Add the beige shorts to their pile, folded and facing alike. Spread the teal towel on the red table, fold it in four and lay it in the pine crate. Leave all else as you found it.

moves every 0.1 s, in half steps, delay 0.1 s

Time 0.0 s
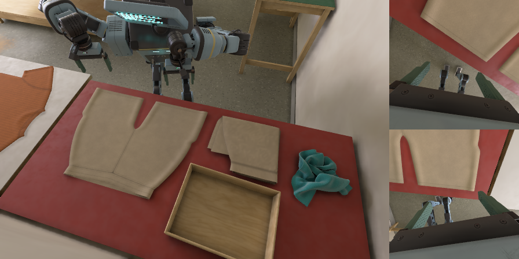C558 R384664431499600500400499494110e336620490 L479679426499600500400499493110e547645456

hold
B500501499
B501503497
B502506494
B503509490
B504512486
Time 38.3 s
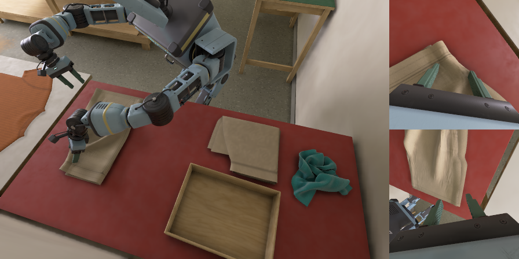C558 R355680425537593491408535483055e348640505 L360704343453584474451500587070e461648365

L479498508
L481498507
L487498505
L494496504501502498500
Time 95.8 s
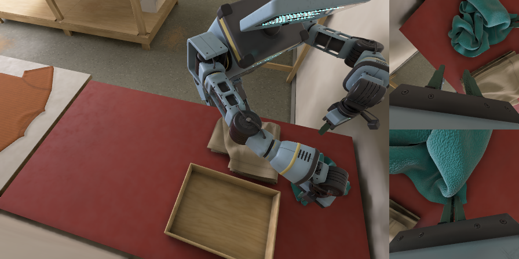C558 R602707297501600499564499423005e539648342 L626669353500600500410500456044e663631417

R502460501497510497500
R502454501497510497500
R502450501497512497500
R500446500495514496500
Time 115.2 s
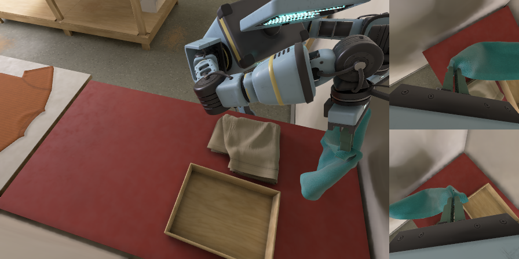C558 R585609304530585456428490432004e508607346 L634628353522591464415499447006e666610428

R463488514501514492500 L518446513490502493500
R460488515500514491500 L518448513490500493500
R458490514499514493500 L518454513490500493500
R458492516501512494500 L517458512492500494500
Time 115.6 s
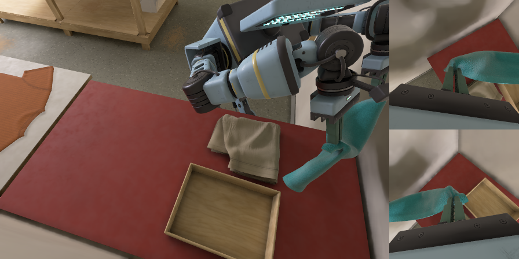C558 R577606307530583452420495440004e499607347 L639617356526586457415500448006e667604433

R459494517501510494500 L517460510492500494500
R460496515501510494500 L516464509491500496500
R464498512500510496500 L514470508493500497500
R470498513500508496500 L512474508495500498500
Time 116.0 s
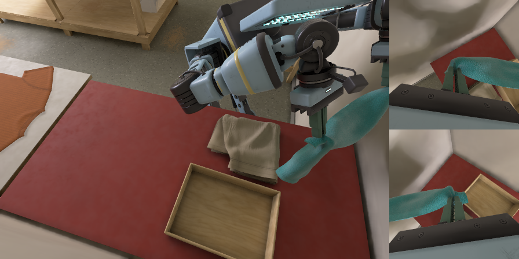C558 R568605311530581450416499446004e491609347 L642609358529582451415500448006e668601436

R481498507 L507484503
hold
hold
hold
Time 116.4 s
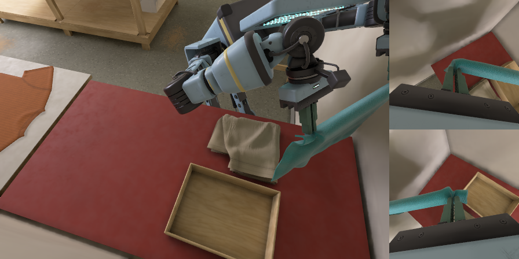C558 R565605312531581449414500448004e489609348 L643606359530581450414499448006e668601437

hold
hold
B498498497
B496495490
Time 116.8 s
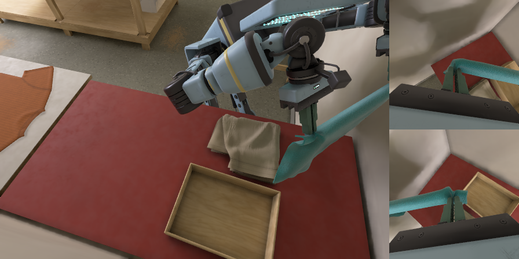C558 R565605312530581450414500448004e489609348 L643606359530581450414499448006e668601437

B492490482
B488485474
B484481466
B481478459
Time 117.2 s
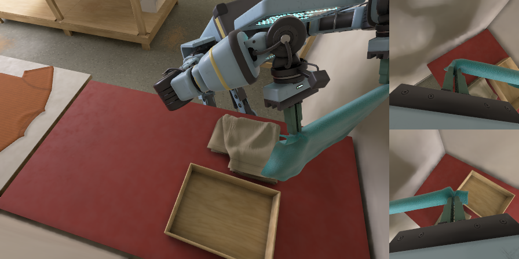C558 R549605312527581448411500454004e473609354 L630606354526582448411499454006e658601429

B478475452
B475472447
B472469442
B471467438
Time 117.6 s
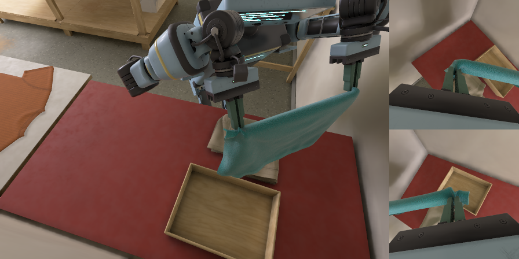C558 R511605318519581444406500467004e440609372 L598606347519582445406499467006e635601417

B469465435
B468464433
B468464432
L501498503498500499500 B468464432
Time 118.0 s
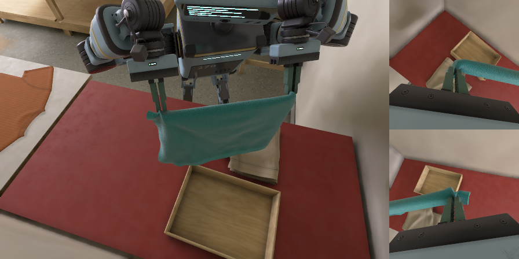C558 R462605333508581442401500486004e402609401 L552606346508582443401500486006e602601406

B468465434
B469466436
B471468438
B473469442
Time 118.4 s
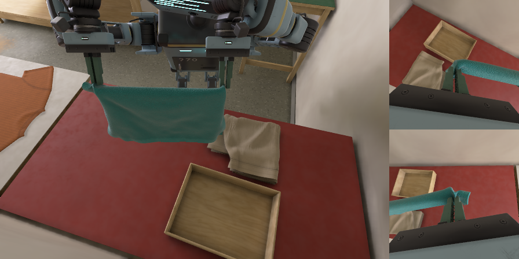C558 R417605359496581441400500506004e373609436 L508606353496581442400500506006e570601402

B476472448
B478475454
B481478460
B485482466
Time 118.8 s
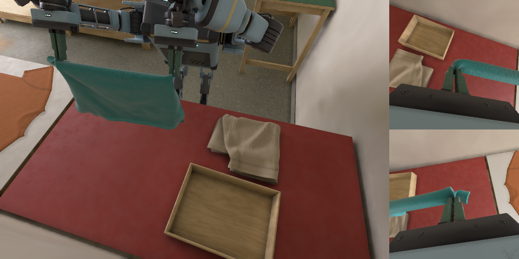C558 R387605384488581442402500521004e355609465 L476606364488581443402500521006e545601404

B489486474
B492490482
B496495491
hold
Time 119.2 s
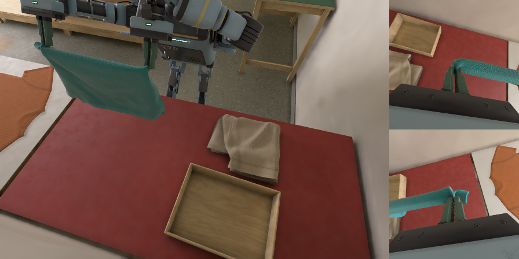C558 R374605397484581443404500528004e349609477 L461606371484581444404500528006e536601405

hold
hold
hold
hold
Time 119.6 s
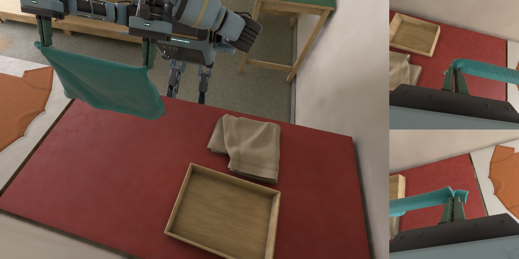C558 R374605397483581444404500528004e349609477 L462606371483581444404500528006e536601405

hold
hold
R500500500
hold
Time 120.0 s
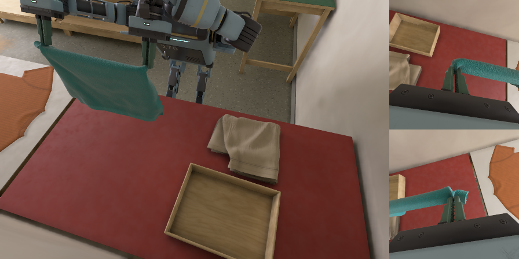C558 R374605397483581444404500528004e349609477 L461606371483581444404500528006e536601405

hold
hold
hold
hold
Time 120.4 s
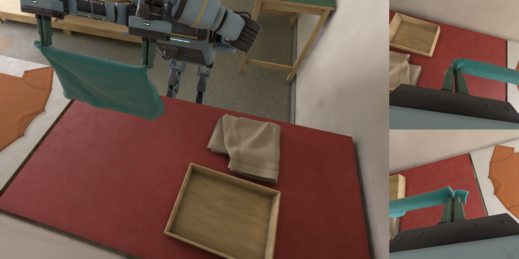C558 R374605397483581444404500528004e349609477 L461606371483581444404500528006e536601405

hold
hold
hold
hold
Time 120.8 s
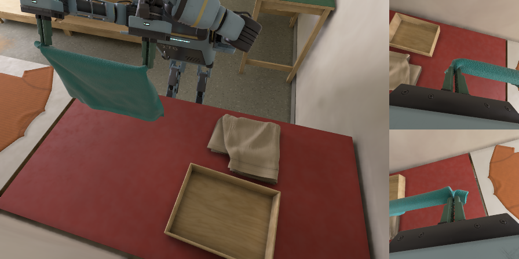C558 R374605397483581444404500528004e349609477 L461606371483581444404500528006e536601405

hold
hold
hold
hold
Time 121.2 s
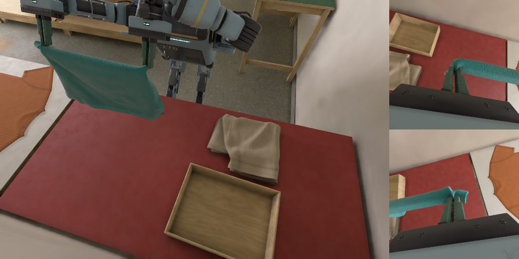C558 R374605397483581444404500528004e349609477 L461606371483581444404500528006e536601405

hold
hold
hold
hold
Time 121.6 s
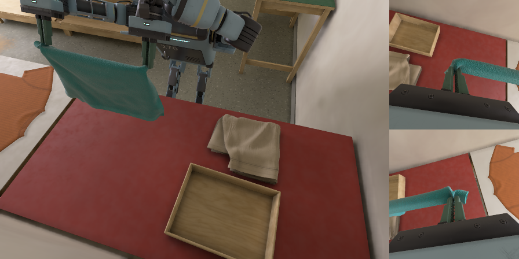C558 R374605397483581444404500528004e349609477 L461606371483581444404500528006e536601405

hold
hold
hold
hold
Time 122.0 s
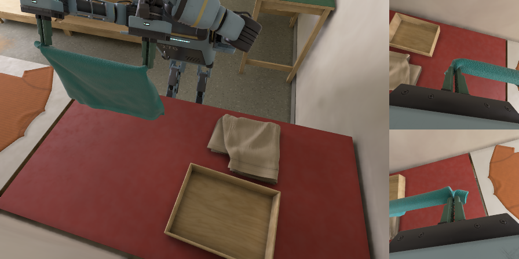C558 R374605397483581444404500528004e349609477 L461606371483581444404500528006e536601405

hold
hold
hold
hold
hold
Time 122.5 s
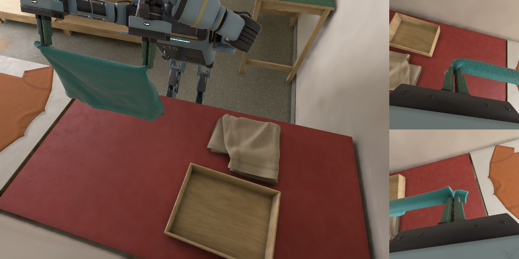C558 R374605397483581444404500528004e349609477 L461606371483581444404500528006e536601405

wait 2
R500502489 L500502489
R501506478502500501500 L501504478
R501508470 L500508471503500499500
R500508467501500498500 L500510471
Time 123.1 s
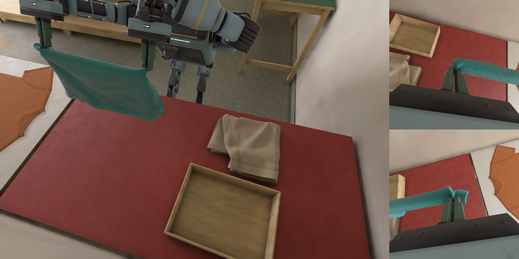C558 R374606393483581444404499528004e351609474 L461607367484582445404500528006e535602404

R501510468501500498500 L501510470
R501510468 L499508469
R503512464502500501500 L500510467501500498500
R501514463 L500514465503500499500
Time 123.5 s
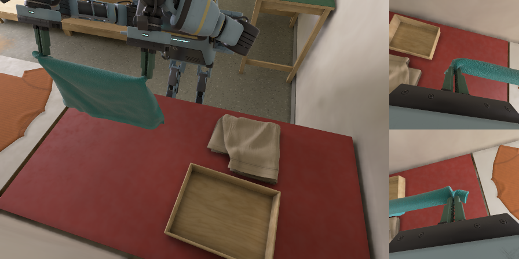C558 R374608386484582445404500528004e353610469 L461609361484582445404500528006e534604403

R499516462503500499500 L499516464
R499518462 L499518464
R500520461503500499500 L499518464501500498500
R500522461 L497520463503500499500
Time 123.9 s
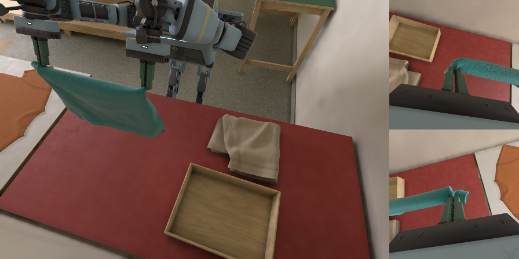C558 R375612377485583447404500527004e357611464 L461613353485583446404500528006e532606402

R498524462502500501500e515502481 L497522463503500499500
R497524463502500501500e515502482 L497524463
R497524463503500499500 L496526465503498499500
R495528463 L493528466
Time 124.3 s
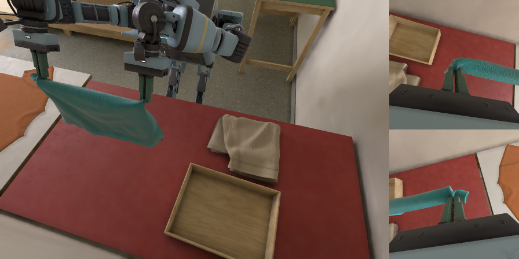C558 R374618369485584448404500527004e360612459 L460618345486584448404500527006e529609401

R491530465503500499500 L491530465503500499500
R491532467503500499500 L491530465e484510497
R490536465503500499500 L491534465503500499500e481510498
R490540463504500500500 L490538465504500500500
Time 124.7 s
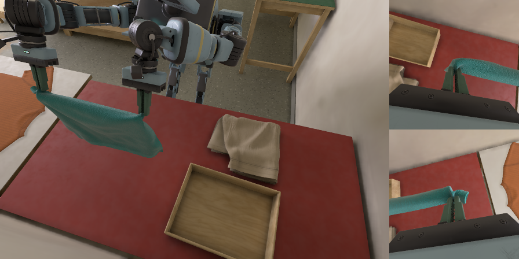C558 R372625362486586450404500527004e364614454 L459624337486585450404500527006e525612400

R490544463504500500500 L488544464504500500500
R490548465503500499500 L489550466503500497500
R489550471503500499500 L492550470503500497500
R493550477505500498500 L495552478504502500500
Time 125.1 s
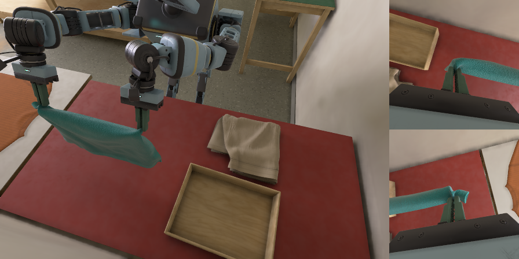C558 R370635354487587453404500527004e367619449 L456635330488587453404501527006e519617399

R497550488 L497550488504500500500
R501550498503502499500 L501550498
R502550510503502499500e478520510 L502550510503500499500
R503552519504500500500e473520516 L505552518504502500500
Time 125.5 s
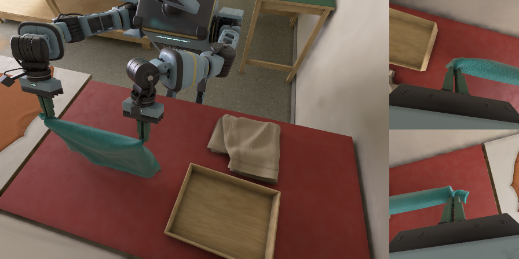C558 R370646353487589456404500527004e365624449 L456646329488589455404500527006e521623397

R507550523505500498500 L507552523505502498500
R507550527505500498500 L509548528505500498500e529516489
R508546530505500498500 L510546531507500499500
R509546535507500499500 L511544534507500499500
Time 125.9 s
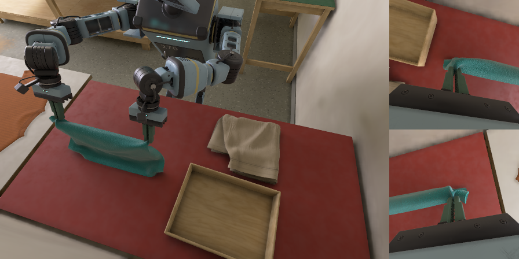C558 R371657359488590459404500527004e359629453 L458657335489590459404500527006e528628395

R511544538508500497500 L511544538508500497500
R511542540508500497500 L512544541508500497500
R512540543508500497500 L513542545508500497500
R514540546508500497500 L514542546510500498500
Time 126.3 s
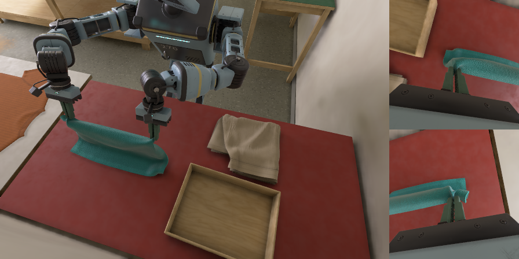C558 R374666368490593464404500527004e354633457 L460666343490593464404500527006e534633393

R514540548508500497500e475508526 L514538548510500498500
R513540550510500498500e479508528 L515538549508500497500
R515538550510500498500 L515538550508502497500
R515538550507500499500 L515538550507502499500e527514499
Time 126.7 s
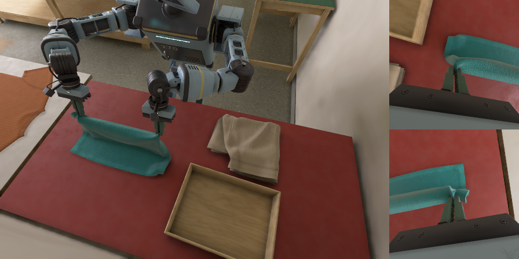C558 R377675378491595470404500527004e349636463 L463675354492595470404500527006e539637393

R513536550507500499500 L515536549507500499500e522514499
R514536548508500497500 L514534548508500497500e520514500
R513534545508500497500 L514534546510500498500
R511536544510500498500 L513534545510500498500
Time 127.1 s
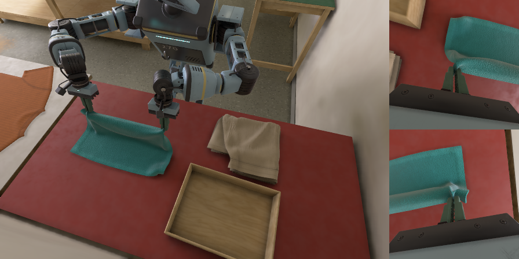C558 R380682389493596475404500527004e345640468 L466682364493597475404500527006e544640393

R512534543510500498500 L513532543508500497500
R513532543510502498500 L513532543508500497500
R513532543508500497500 L512530543510500498500
R512530541508500497500 L512528541510500498500
